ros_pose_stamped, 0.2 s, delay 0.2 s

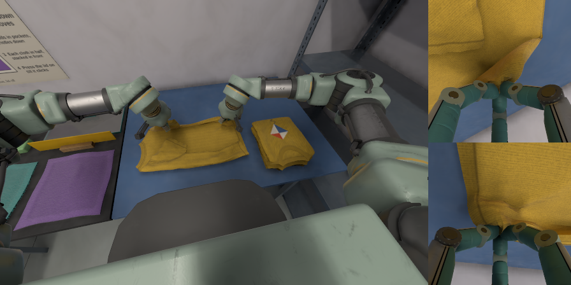R 569 -169 47, 42 -1 -91, 35 92 15, 0, tips 0 -9 143, 5 6 143, -5 4 142. L 551 94 92, 45 -3 -89, 16 99 5, 0, tips 0 8 142, 4 -6 142, -6 -3 143. Base. Head -12 54. Camera 98 -15 551, 57 -12 -82, -20 -98 0
right_pose: {position: {x: 0.5689, y: -0.1690, z: 0.0471}, orientation: {x: 0.193, y: 0.958, z: 0.038, w: 0.209}}
right_gripper: {position: 0.0000}
right_thumb: {thumb_x: 0.0000, thumb_y: -0.0091, thumb_z: 0.1428}
right_index: {index_x: 0.0051, index_y: 0.0060, index_z: 0.1427}
right_middle: {middle_x: -0.0050, middle_y: 0.0037, middle_z: 0.1421}
left_pose: {position: {x: 0.5510, y: 0.0943, z: 0.0922}, orientation: {x: 0.083, y: 0.970, z: 0.007, w: 0.229}}
left_gripper: {position: 0.0000}
left_thumb: {thumb_x: 0.0000, thumb_y: 0.0083, thumb_z: 0.1424}
left_index: {index_x: 0.0044, index_y: -0.0057, index_z: 0.1417}
left_middle: {middle_x: -0.0059, middle_y: -0.0035, middle_z: 0.1426}
base: {forward: 0.0000, left: 0.0000, turn_left: 0.000}
head: {pan: -0.202, tilt: 0.950}

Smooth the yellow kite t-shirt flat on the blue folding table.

right_pose: {position: {x: 0.5579, y: -0.1699, z: 0.0426}, orientation: {x: 0.180, y: 0.952, z: 0.045, w: 0.243}}
right_gripper: {position: 0.0156}
right_thumb: {thumb_x: 0.0000, thumb_y: 0.0084, thumb_z: 0.1318}
right_index: {index_x: -0.0159, index_y: -0.0094, index_z: 0.1237}
right_middle: {middle_x: 0.0169, middle_y: -0.0091, middle_z: 0.1239}
left_pose: {position: {x: 0.5226, y: 0.0946, z: 0.0744}, orientation: {x: 0.093, y: 0.963, z: 0.019, w: 0.254}}
left_gripper: {position: 0.0147}
left_thumb: {thumb_x: 0.0000, thumb_y: -0.0086, thumb_z: 0.1320}
left_index: {index_x: -0.0154, index_y: 0.0093, index_z: 0.1241}
left_middle: {middle_x: 0.0163, middle_y: 0.0091, middle_z: 0.1234}
base: {forward: 0.0001, left: 0.0000, turn_left: 0.000}
head: {pan: -0.204, tilt: 0.950}
